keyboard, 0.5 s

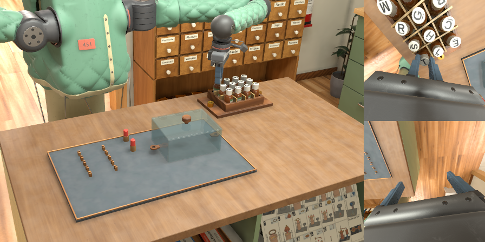R -577 577 1054, 0 100 0, -83 0 -56, 110. L 168 758 1658, 0 100 0, -30 0 -95, 23. Base. Camera 861, 2 50 87, 100 -4 0

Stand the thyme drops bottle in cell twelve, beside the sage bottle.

L> f9 z15
